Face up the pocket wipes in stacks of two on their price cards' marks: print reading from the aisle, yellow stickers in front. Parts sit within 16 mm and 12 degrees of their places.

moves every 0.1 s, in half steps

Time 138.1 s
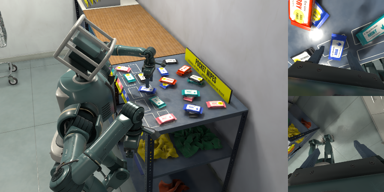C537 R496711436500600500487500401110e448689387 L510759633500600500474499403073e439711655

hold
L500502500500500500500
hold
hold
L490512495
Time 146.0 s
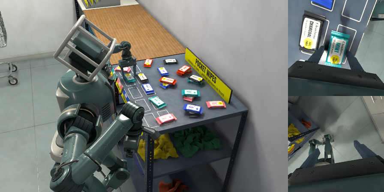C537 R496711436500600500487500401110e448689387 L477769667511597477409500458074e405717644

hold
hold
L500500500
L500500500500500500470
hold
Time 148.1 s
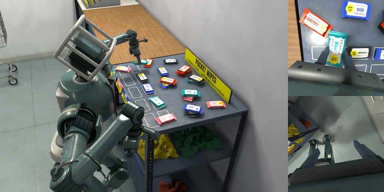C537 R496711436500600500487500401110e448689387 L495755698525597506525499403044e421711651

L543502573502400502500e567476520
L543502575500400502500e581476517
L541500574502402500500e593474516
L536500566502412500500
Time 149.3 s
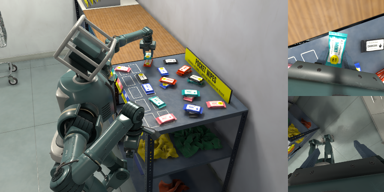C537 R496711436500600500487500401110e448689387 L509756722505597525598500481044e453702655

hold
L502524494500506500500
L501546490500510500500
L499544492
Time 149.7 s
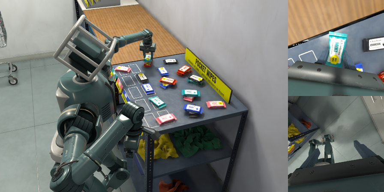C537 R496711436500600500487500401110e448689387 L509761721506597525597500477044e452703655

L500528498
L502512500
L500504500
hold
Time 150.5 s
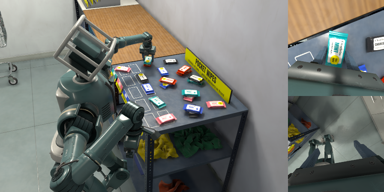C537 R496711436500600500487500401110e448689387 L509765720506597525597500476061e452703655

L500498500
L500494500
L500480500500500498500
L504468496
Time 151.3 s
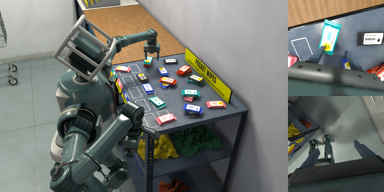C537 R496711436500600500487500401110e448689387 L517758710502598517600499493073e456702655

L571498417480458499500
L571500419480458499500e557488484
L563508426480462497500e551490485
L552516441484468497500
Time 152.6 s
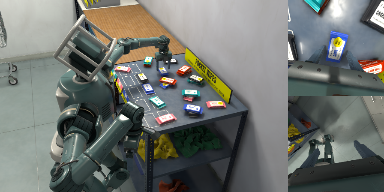C537 R496711436500600500487500401110e448689387 L534767690500600500595500530073e471702651

L500528498
L500512500
L500504500
hold
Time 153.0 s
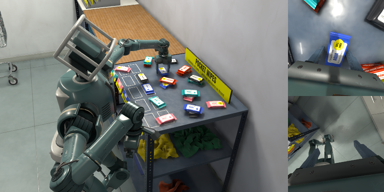C537 R496711436500600500487500401110e448689387 L534771690500600500595499530073e471703651

hold
L500498500500500502471
hold
L502498500
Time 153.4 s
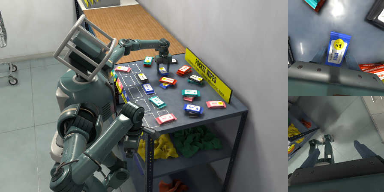C537 R496711436500600500487500401110e448689387 L534770689500600500595500530057e471703650

L500496502
L500496500
L500494500500500500497
L500480500
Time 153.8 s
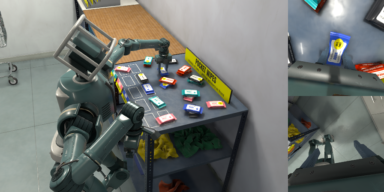C537 R496711436500600500487500401110e448689387 L534769690499600500595500530042e472703650

L498462498500504500500
L489442485498522500500
L478432469498544500500
L463450452500568500500
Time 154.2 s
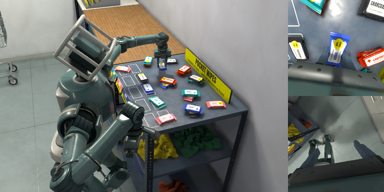C537 R496711436500600500487500401110e448689387 L531757685500600500600500507042e465700653

L452476439500588500503
L448492433498598500500
L447500431498598500500
L447502431498598500500e436518502
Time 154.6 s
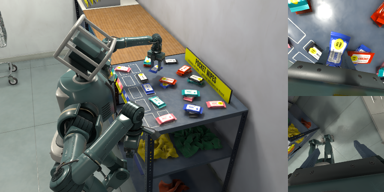C537 R496711436500600500487500401110e448689387 L520755671500600500579500439042e448703655

L449502431498598500503e440520498
L449502431498598500497e448518497
L447500431498600500500e450514495
L447502431498600500500e449516493
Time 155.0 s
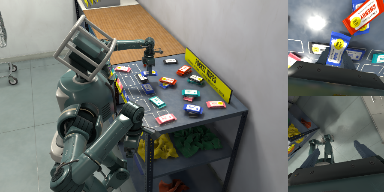C537 R496711436500600500487500401110e448689387 L508755656500600500517500401042e435707655

L447502431498598500500e451516491
L447500431498598500500e457510491
L449500431498598500500e457512489
L447500431498598500500e459510489
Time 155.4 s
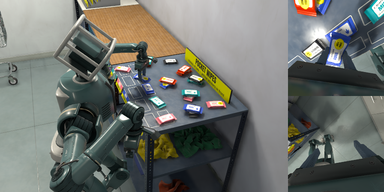C537 R496711436500600500487500401110e448689387 L497754641500600500446500416042e425710653

L450502433498596500500e461508488
L452520439500588500500e463512486
L463532450498574498500
L476532469498546500500
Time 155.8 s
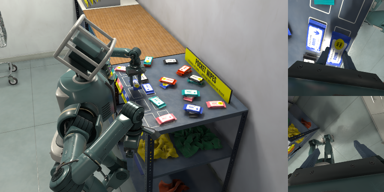C537 R496711436500600500487500401110e448689387 L488759629500600500408500462042e417712650

L491520487500520502500
L498510496
hold
hold
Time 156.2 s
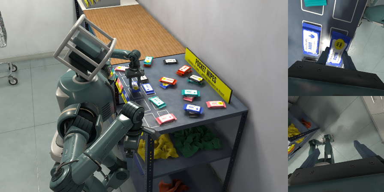C537 R496711436500600500487500401110e448689387 L487761628499600500406499466042e416711650

L500524502498494498500
L500548502498490498500
L500544502e496500500
L500528500e500504500
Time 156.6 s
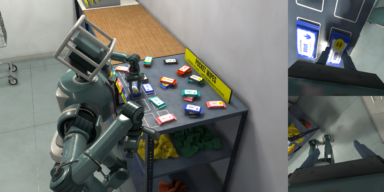C537 R496711436500600500487500401110e448689387 L487769629500600499407500462042e415711649

L500512500
hold
L500502500
hold
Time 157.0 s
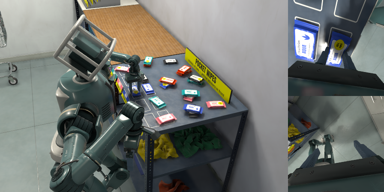C537 R496711436500600500487500401110e448689387 L487770629500600499407500462042e415711649

L500500500
L500500500500500500531
L500498500
hold
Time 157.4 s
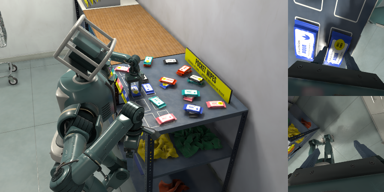C537 R496711436500600500487500401110e448689387 L487770629500600499407500462056e415711649

L500498500
L500494500
L500478500
L504464496502498498500
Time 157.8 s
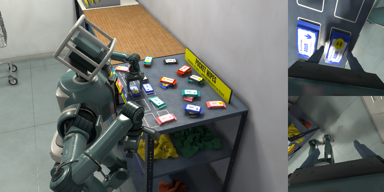C537 R496711436500600500487500401110e448689387 L487767629500600499408500462073e415711649

L517456481502484500500
L535458460502468502500
L558474436502452504500
L571492419504438504500
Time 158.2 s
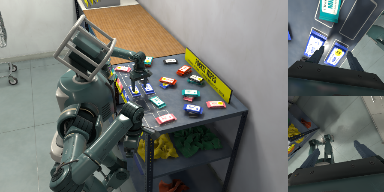C537 R496711436500600500487500401110e448689387 L497760618499600502422500438073e428708654

L574500409504430506500
L574500405504430506500
L570500403502430506500
L570500401502428504500e644464461
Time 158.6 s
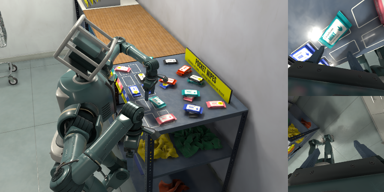C537 R496711436500600500487500401110e448689387 L513760597494600502463500407073e463700653

L566502400502428504500
L564500398500430504500
L557500394498430506500
L555500394498432506500
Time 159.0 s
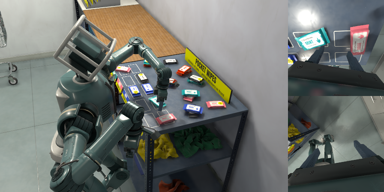C537 R496711436500600500487500401110e448689387 L525760578490599499509500400073e490695640

L548502405498438504500
L539504419498448502500e558492440
L525504450498470502500
L511504479498488500500
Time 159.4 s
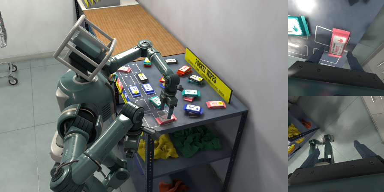C537 R496711436500600500487500401110e448689387 L533761560487599495544501410073e503693628

L504504496
hold
L500500500
hold
L500504500
L500526500
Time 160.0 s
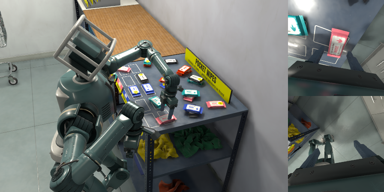C537 R496711436500600500487500401110e448689387 L533761560488599494545500411073e503694627

L500546502
L500544502
L502530500
L500514500
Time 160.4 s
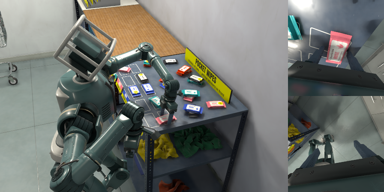C537 R496711436500600500487500401110e448689387 L533770560488599494545500411073e504698627

hold
hold
hold
L502498500500500500470
hold
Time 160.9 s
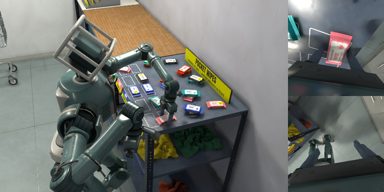C537 R496711436500600500487500401110e448689387 L533770560488599494545500411073e504698627

L500498500
L500496500
L500496500
L500494500
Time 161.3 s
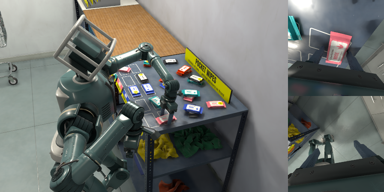C537 R496711436500600500487500401110e448689387 L534770560488599494545500411067e504698627

L500482504500504502500
L501466514500514502500
L503458546500538500500
L505460578500562500500
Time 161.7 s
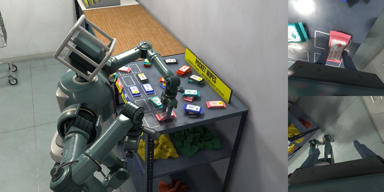C537 R496711436500600500487500401110e448689387 L534763565487599496532500405044e502696629

L509474602500582500500
L509492612500592500500e453498543
L509500616500596500500e449500543
L509500614500596500500e447504542
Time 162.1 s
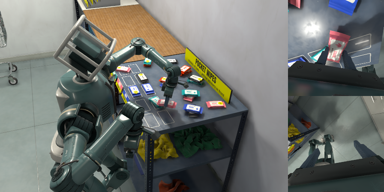C537 R496711436500600500487500401110e448689387 L535760585486599503477500403044e491695639

L509500614500596500500e446504538
L509500614500594500500
L509500602500584500500
L508504586502572500500
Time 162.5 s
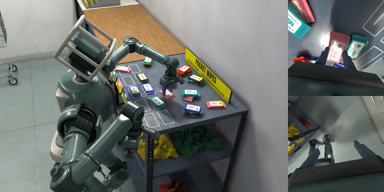C537 R496711436500600500487500401110e448689387 L538760612492599511416499446044e480697647

L505506552502546500500
L501504520500520500500
L500502504
hold
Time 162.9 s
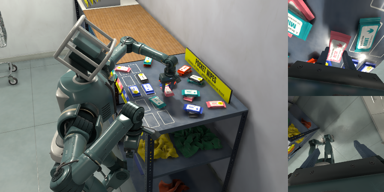C537 R496711436500600500487500401110e448689387 L538761619495599513406499466044e476698648

hold
hold
hold
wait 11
L500524500
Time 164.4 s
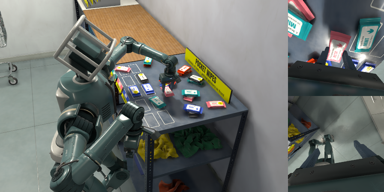C537 R496711436500600500487500401110e448689387 L538762619495599513406500465044e476698648

L500544500
L500542500502500498500
L500528500
L500514500500500500500
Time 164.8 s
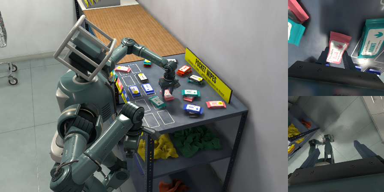C537 R496711436500600500487500401110e448689387 L538770619496599514406501465043e477700648

L500504500
hold
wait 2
L500500500500500500530
hold
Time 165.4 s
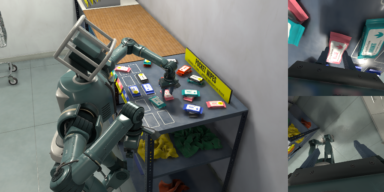C537 R496711436500600500487500401110e448689387 L538770619495599513406500465045e477700648

L500498500
L500494500
L500478500
L506462498498498500500
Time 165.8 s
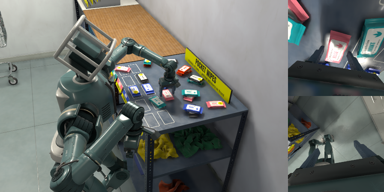C537 R496711436500600500487500401110e448689387 L538769619495599513406500465073e477700648

L527446490494486498500
L555442482490472495500e533476482
L588460470485456491500
L612486463481442487500
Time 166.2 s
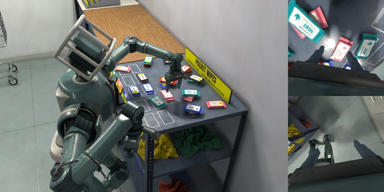C537 R496711436500600500487500401110e448689387 L550757615497600505415500447073e484696644

L624500460481436483500
L626502460483436479500
L626500460484436477500
L626500460486436475500
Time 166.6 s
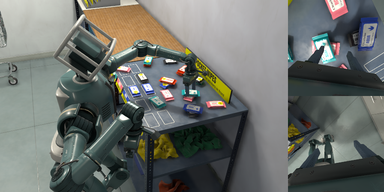C537 R496711436500600500487500401110e448689387 L577757606511599493449500414073e499697633

L628502460490436475500e563506426
L626502460494436474500e563504414
L612508465496442474500
L594514472498452476500
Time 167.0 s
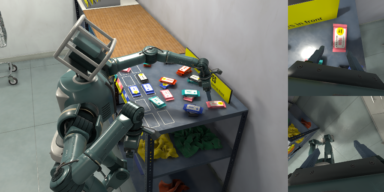C537 R496711436500600500487500401110e448689387 L603757598531595497493499400073e512699615

L559518484501470486500
L526516492502488494500
L506510500502496496500
hold
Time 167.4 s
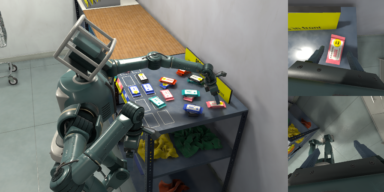C537 R496711436500600500487500401110e448689387 L610761595537593503508500400073e516701606

hold
L502500500
hold
hold
